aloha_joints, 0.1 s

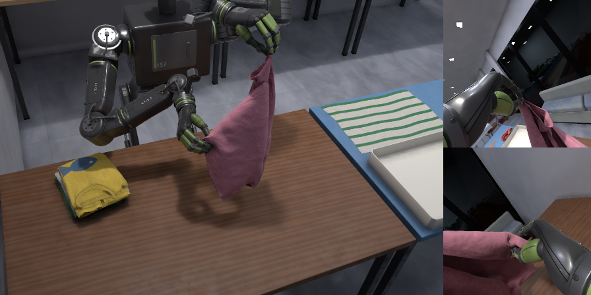R joints 61 20 -59 118 -4 -97 139, 565 -36 274, 77 53 -35, 57 -82 1, 1, tips 16 41 122, 21 58 125, 4 57 124, -13 54 121, -27 56 109. L joints 125 12 -84 81 32 -109 74, 571 104 555, 63 40 -67, -56 -36 -75, 0, tips 15 -43 122, 21 -57 125, 4 -55 124, -12 -52 121, -28 -54 110. Torso joints 334. Base. Camera 1448 -394 1138, -67 30 -68, 36 93 6
[2.179, 0.213, -1.464, 1.421, 0.561, -1.907, 1.288, 0.00, 0.015, -0.043, 0.122, 0.021, -0.057, 0.125, 0.004, -0.055, 0.124, -0.012, -0.052, 0.121, -0.028, -0.054, 0.110, 1.058, 0.355, -1.033, 2.059, -0.066, -1.695, 2.429, 0.01, 0.016, 0.041, 0.122, 0.021, 0.058, 0.125, 0.004, 0.057, 0.124, -0.013, 0.054, 0.121, -0.027, 0.056, 0.109, 0.334, 0.000, 0.000, 0.000]

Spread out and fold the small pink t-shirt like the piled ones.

[2.179, 0.267, -1.440, 1.516, 0.575, -1.931, 1.290, 0.00, 0.016, -0.047, 0.120, 0.021, -0.052, 0.123, 0.004, -0.054, 0.124, -0.012, -0.053, 0.121, -0.028, -0.054, 0.110, 1.078, 0.418, -0.970, 2.135, 0.082, -1.696, 2.336, 0.00, 0.016, 0.046, 0.121, 0.021, 0.054, 0.124, 0.004, 0.056, 0.124, -0.013, 0.054, 0.122, -0.027, 0.057, 0.109, 0.334, 0.000, 0.000, 0.000]
